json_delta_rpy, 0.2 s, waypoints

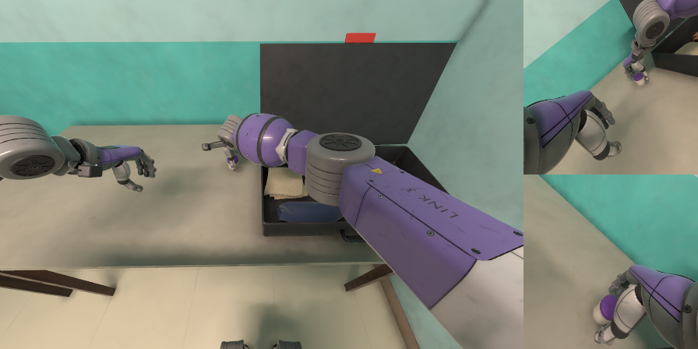R 653 118 46, 0 0 -100, 96 26 0, 72, tips 15 3 125, 21 90 126, 4 90 125, -13 91 121. L 454 312 161, 0 0 -100, -99 17 0, 32, tips 15 -24 124, 21 -71 125, 4 -70 125, -13 -71 121. Base. Head 0 49. Camera 162 0 518, 66 0 -75, 0 -100 0

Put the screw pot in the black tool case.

{"right": {"position": {"x": 0.0, "y": -1.0, "z": -14.0}, "rotation": {"roll": 0.0, "pitch": -0.1, "yaw": -0.1}, "thumb": {"thumb_x": 0.0, "thumb_y": -0.3, "thumb_z": 0.0}, "index": {"index_x": 0.0, "index_y": 0.2, "index_z": 0.0}, "middle": {"middle_x": 0.0, "middle_y": 0.2, "middle_z": 0.0}, "ring": {"ring_x": 0.0, "ring_y": 0.2, "ring_z": 0.0}}, "left": {"position": {"x": 0.2, "y": -0.1, "z": 0.4}, "thumb": {"thumb_x": 0.1, "thumb_y": 0.2, "thumb_z": 0.0}, "index": {"index_x": 0.0, "index_y": -0.1, "index_z": 0.0}, "middle": {"middle_x": 0.0, "middle_y": -0.1, "middle_z": 0.0}, "ring": {"ring_x": 0.0, "ring_y": 0.6, "ring_z": -0.1}}, "base": {"forward": 0.1, "left": 0.1, "turn_left": 0.0}}
